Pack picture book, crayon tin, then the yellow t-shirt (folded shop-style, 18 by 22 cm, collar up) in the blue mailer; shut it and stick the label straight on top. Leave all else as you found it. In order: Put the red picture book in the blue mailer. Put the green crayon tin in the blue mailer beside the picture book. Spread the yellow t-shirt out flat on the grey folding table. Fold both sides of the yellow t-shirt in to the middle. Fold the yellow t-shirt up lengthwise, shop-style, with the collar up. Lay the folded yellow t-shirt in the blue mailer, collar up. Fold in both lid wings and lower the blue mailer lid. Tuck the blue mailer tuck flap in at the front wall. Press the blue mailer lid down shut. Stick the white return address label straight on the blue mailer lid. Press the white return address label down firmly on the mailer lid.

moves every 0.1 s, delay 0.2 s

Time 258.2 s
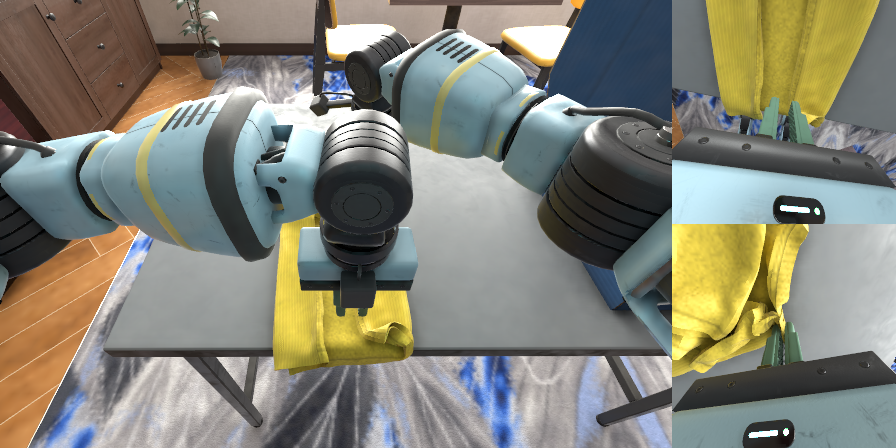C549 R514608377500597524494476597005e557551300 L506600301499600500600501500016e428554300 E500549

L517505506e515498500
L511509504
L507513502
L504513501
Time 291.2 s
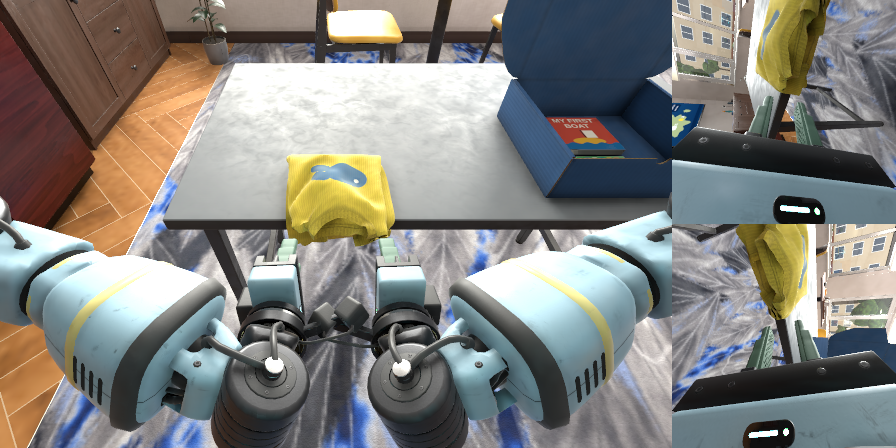C549 R517602321500535594495406535031e586560295 L484600322500535594505594465031e413563294 E500549

hold
hold
hold
hold
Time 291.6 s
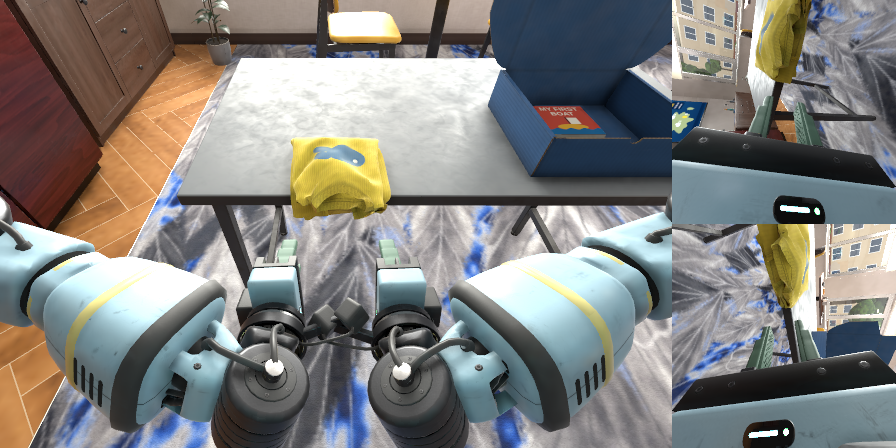C549 R517601321500534594495406534031e586560297 L484600322501534594505594466031e413563297 E500549

L500499498
hold
hold
hold
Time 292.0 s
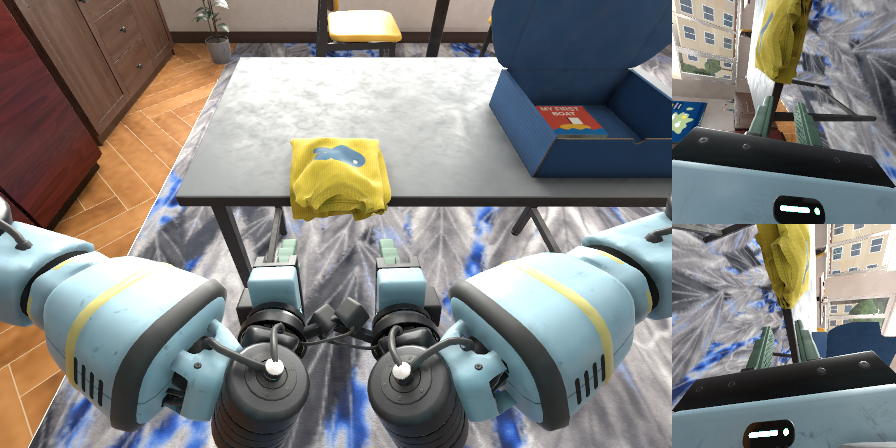C549 R517602321500534594495406534031e586560296 L484600322500534594505594466031e413563296 E500549

hold
R500502504502500500508 L500502504502500500507
R500504509504500501523 L500504509504500501523
R500506513506500501500 L500506514506500501500
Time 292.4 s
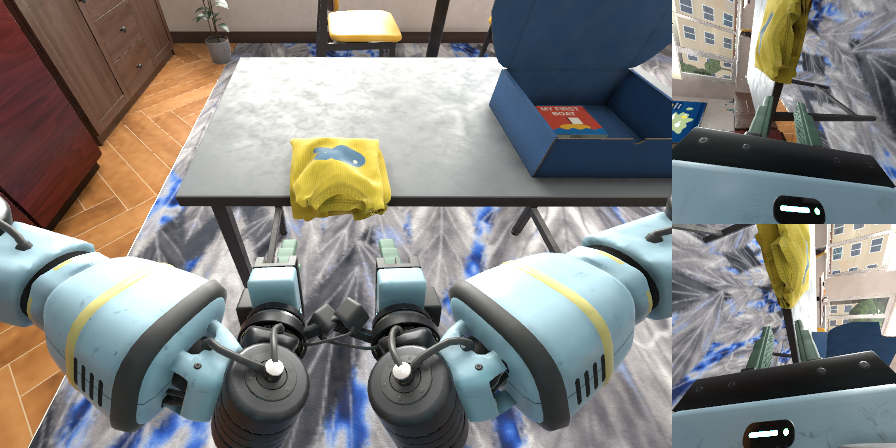C549 R517602321500534594495406534031e586560296 L484600322500534594505594466031e413563296 E500549

R500507516507500501519 L500508518507500501520
R499509519508500501500 L500510520508501502500
R499509520509500501523 L500509521509501502522e505502501
R500509521510501502500 L500510521510501501500e506503501
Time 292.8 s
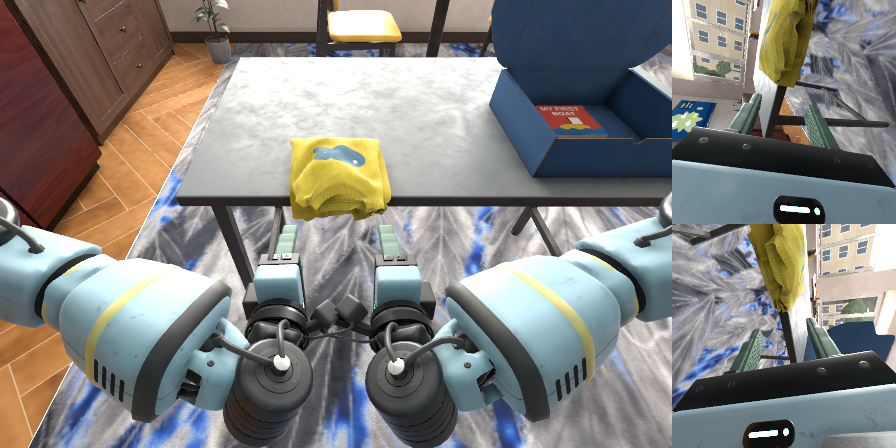C549 R517604327500526597497404526068e586562296 L484603328500526596504596474068e413565296 E500549

R500509520509501502518 L501509521509500501518
R499508518508500501500 L500509519508500501500
R500507516507500501506e500514496 L500508516507500501507
R500505512505500501500e502514495 L500506512505501501500
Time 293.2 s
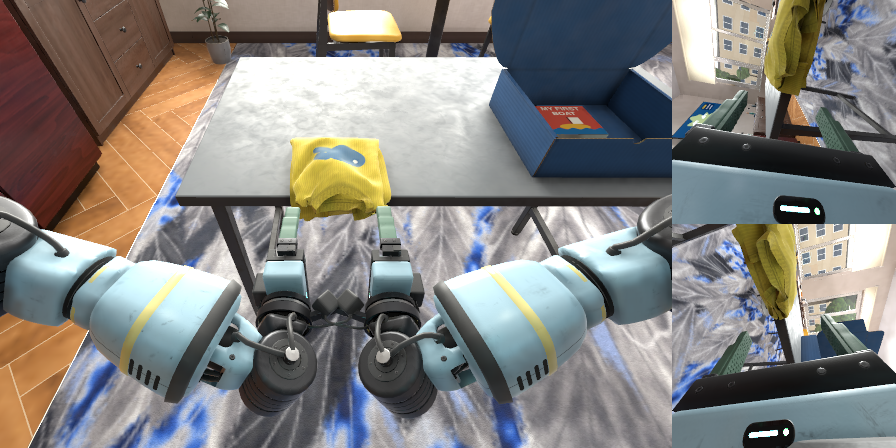C549 R517608336501513599499401513104e584565295 L484607337500512599502599488103e416566296 E500549

R501504508504500500500 L501504509504501501500
R500502504
hold
hold
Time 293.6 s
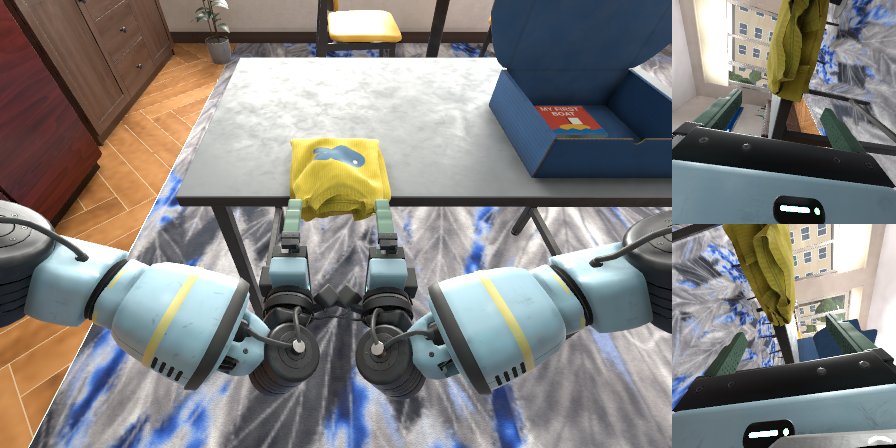C549 R517611341501504600500400504110e583570294 L485610343501504600500600496110e418568296 E500549

hold
R500500504 L500500504
R500500508 L500500508
R500500512 L500501512
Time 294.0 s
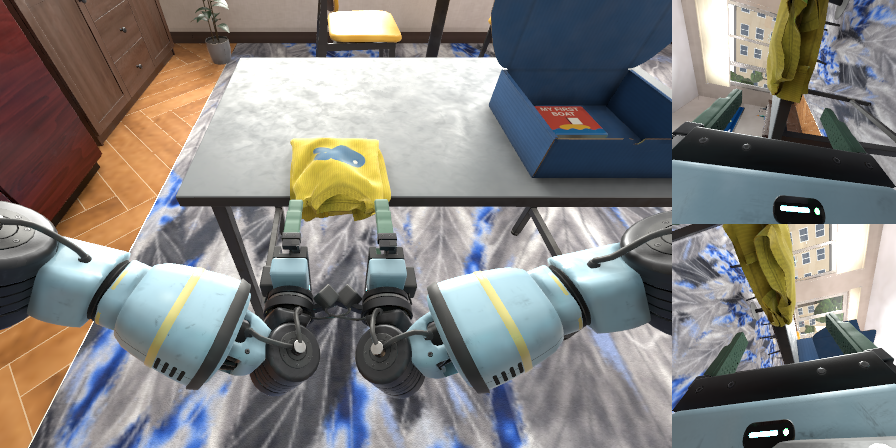C549 R517611342500503600500400503110e583571294 L485610343501503600500600497110e418569296 E500549

R500500515 L500501515
R500500517 L500500517
R500500518e497496502 L500500518e503495502
R500501519e497497502 L500500518
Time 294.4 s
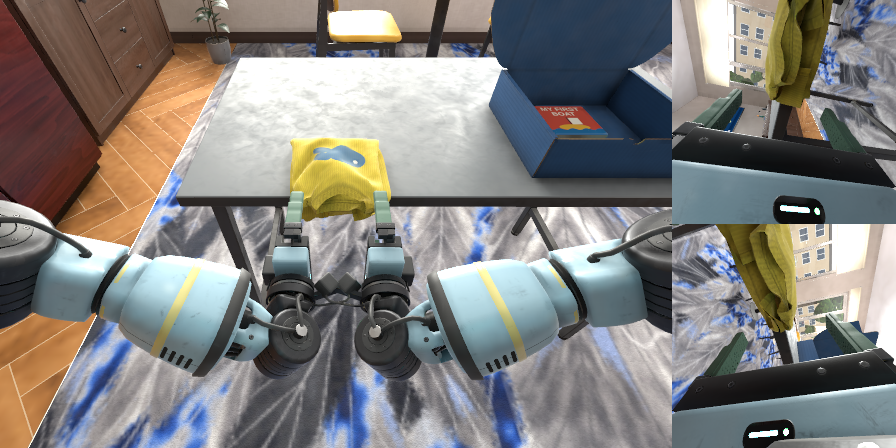C549 R517611346501503600500400503110e583570294 L485610348501503600500600497110e418568296 E500549

R500501519e497497502 L500500518
R499501518e496497502 L501501518
R499500518 L501501518
R500500517 L500501516
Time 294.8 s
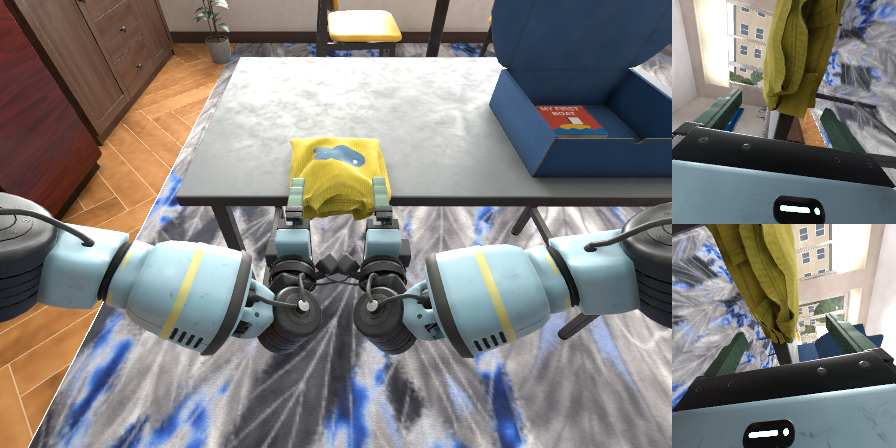C549 R517611355501503600500400503110e582569295 L485610356501503600500600497110e419567296 E500549

R500500514 L500500514
R500500511 L500500511
R500501507500500501494 L500500507500500500492
L500501502
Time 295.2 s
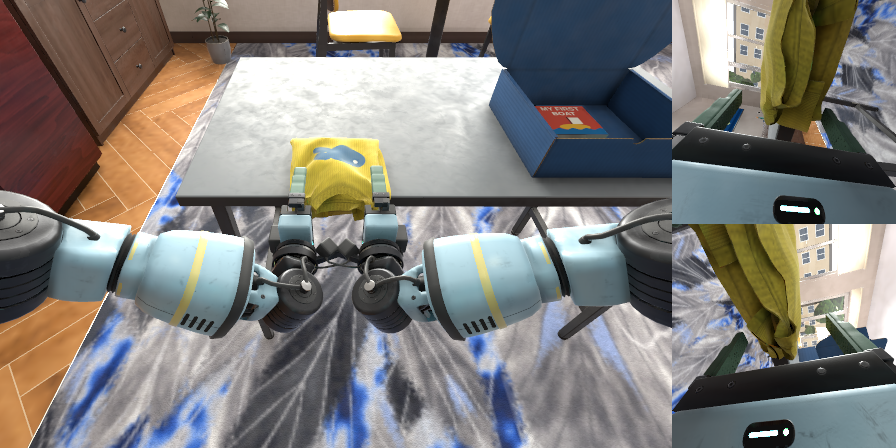C549 R517611362501503600500400503110e581568295 L485610364501503600500600497110e420567297 E500549

R500500499500500500493 L500500498500500500487
R500500496 L500499495
R500500494500500500492 L500499494500500500490
R500500494 L500499494
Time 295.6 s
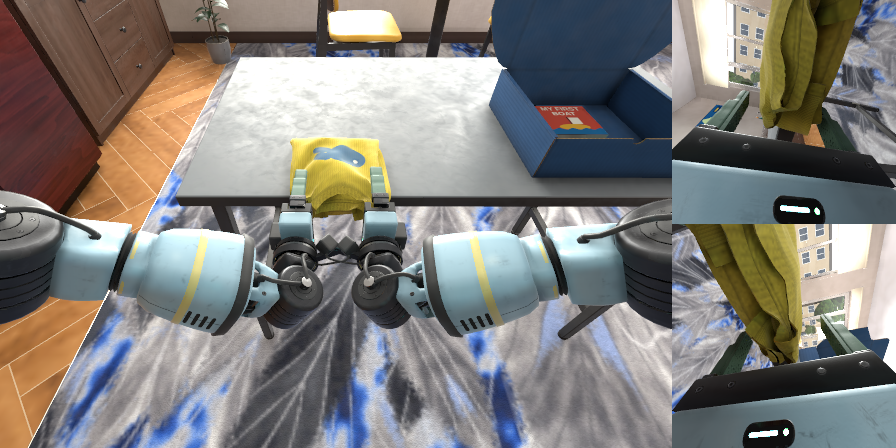C549 R517611363501503600500400503097e580568295 L485610364501503600500600497092e420567297 E500549

R500500495500500500492 L500499495500500500492
R500500494 L499499495e501497501
R500500494500500500488 L500499494500500500490
R500500496 L501499495
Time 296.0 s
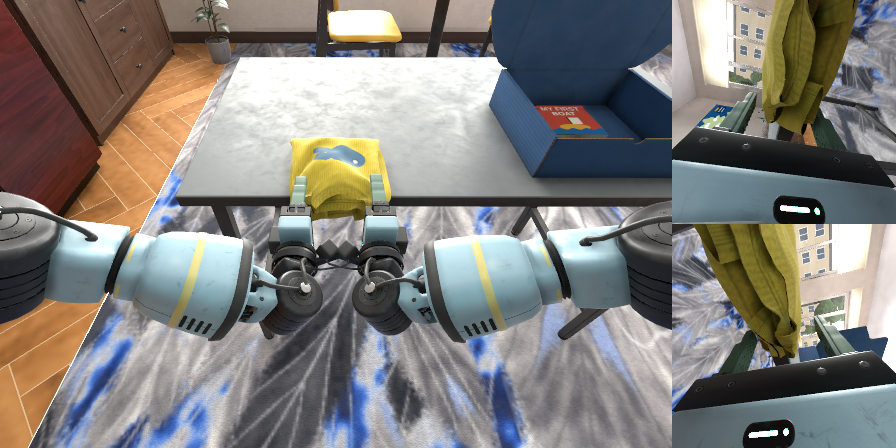C549 R517611361501503600500400503081e581569295 L485610362501503600500600497074e420567296 E500549

R500500497500500500484 L500500497500499500486
L499500498
L500499499500500500500
hold
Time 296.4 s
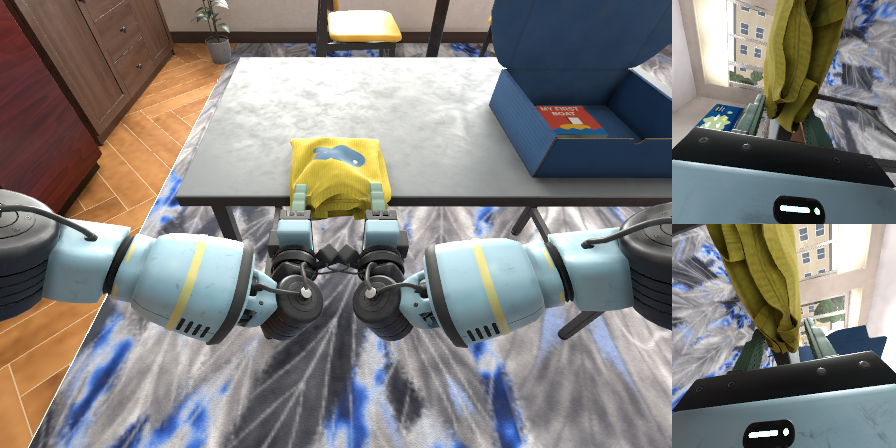C549 R517611359501503600500400503053e582569295 L485610360500503600500600497050e420566297 E500549

R499499500
R500499500500500500484 L500500500500500500490
L500500500500500500490
R500500500 L500500500500500500497
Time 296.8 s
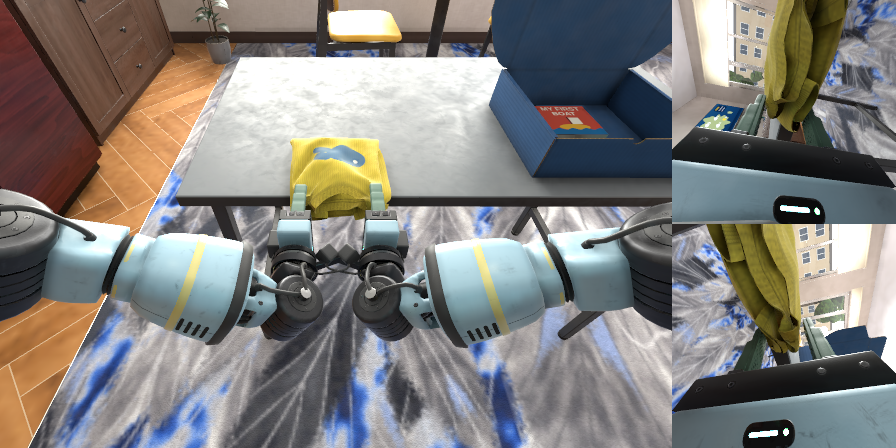C549 R517611359501503600500400503046e582569295 L485609360500503600500600497043e420566297 E500549

hold
L500500500500500500497
hold
hold
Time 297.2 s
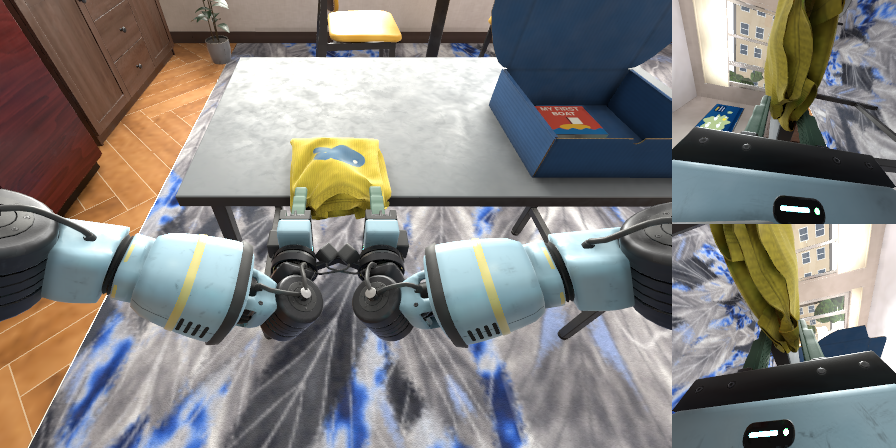C549 R517611359501503600500400503037e582569295 L485609360500503600500600497034e420566297 E500549

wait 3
L500500500500500500503
hold
L500500500500500500497
hold
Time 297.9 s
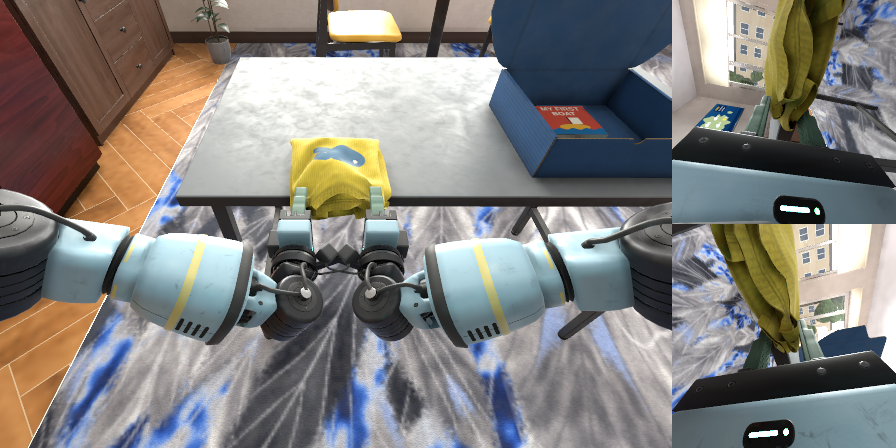C549 R517611359501503600500400503037e582569295 L485609360500503600500600497037e420566297 E500549

hold
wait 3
L500500500500500500503
hold
hold
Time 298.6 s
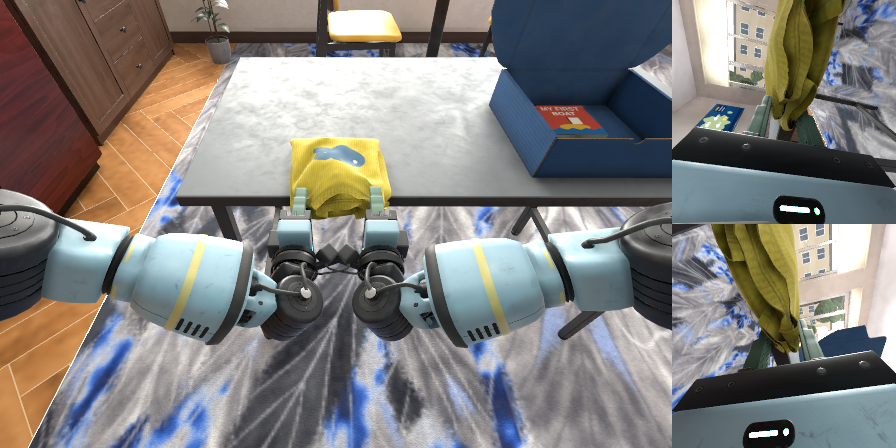C549 R517611359501503600500400503037e582569295 L485609360500503600500600497034e420566297 E500549

L500500500500500500497
hold
hold
hold
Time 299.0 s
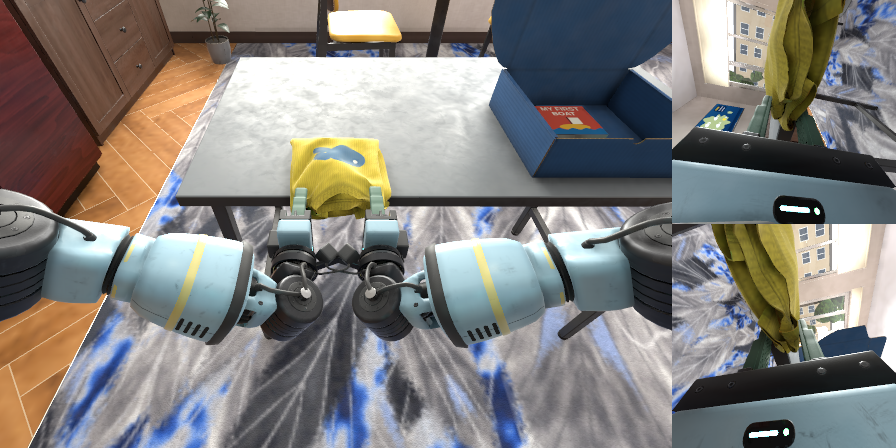C549 R517611359501503600500400503037e582569295 L485609360500503600500600497034e420566297 E500549

hold
hold
L500500500500500500503
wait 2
L500500500500500500497
hold
L500500500500500500490
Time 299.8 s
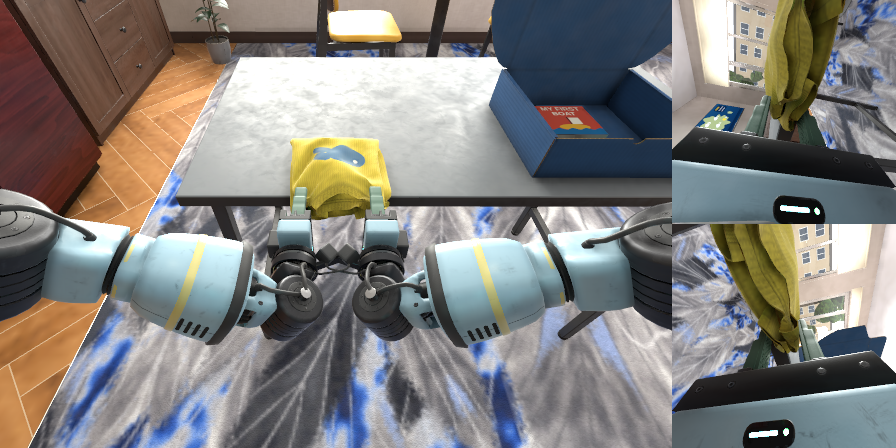C549 R517611359501503600500400503037e582569295 L485609360500503600500600497037e420566297 E500549

hold
L500500500500500500510
hold
hold
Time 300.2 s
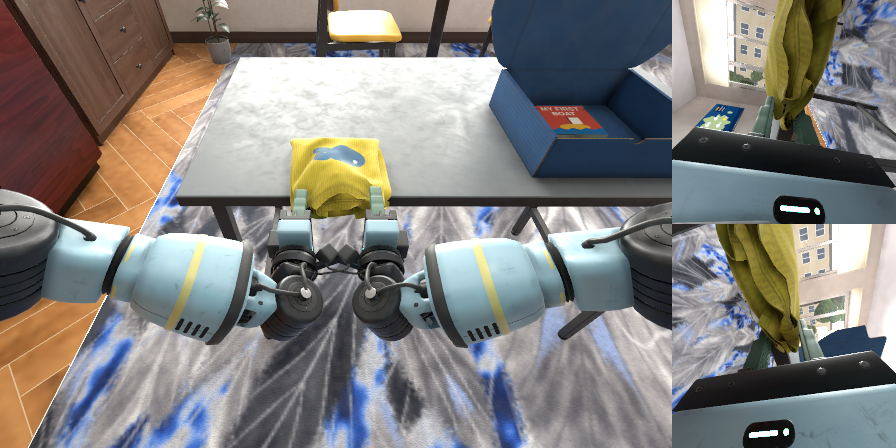C549 R517611359501503600500400503037e582569295 L485609360500503600500600497026e420566297 E500549

hold
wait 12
R500500500500500500490 L500500500500500500490
R500500500500500500490 L500500500500500500490
R500500500500500500490 L500499500500500500490
